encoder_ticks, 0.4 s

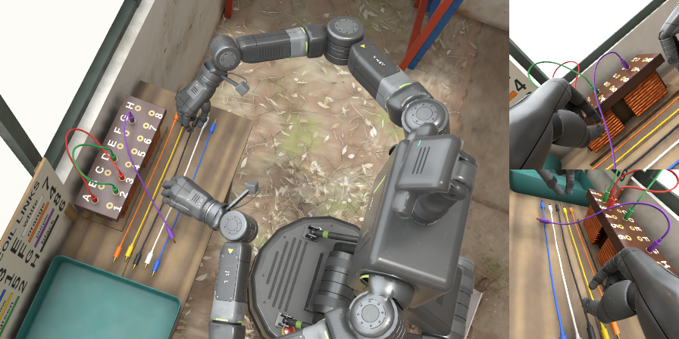R joints 68 44 -67 80 103 -56 -27, 549 -157 94, -13 23 -96, 59 80 11, 5, tips 15 32 125, 16 62 125, 6 44 74, -10 40 66, -21 39 60. L joints 61 36 -74 119 1 -68 71, 530 43 151, 51 -14 -85, -82 23 -53, 0, tips 15 -39 125, 16 -56 125, 7 -43 74, -10 -40 66, -22 -39 59. Torso joints 257. Base. Camera 341 439 1509, 1 -35 -94, -94 -32 10
2821,2548,1282,2953,3218,1411,1735,5,15,32,125,16,62,125,6,44,74,-10,40,66,-21,39,60,2742,2455,1202,3401,2064,1279,2858,0,15,-39,125,16,-56,125,7,-43,74,-10,-40,66,-22,-39,59,257,0,0,2048

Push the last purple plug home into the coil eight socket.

2849,2436,1221,2994,3090,1463,1982,5,15,33,125,15,61,125,6,44,74,-10,40,66,-21,39,59,2640,2491,1268,3443,2026,1221,3020,0,15,-46,123,17,-51,124,6,-44,74,-10,-40,66,-21,-39,59,257,0,0,2048
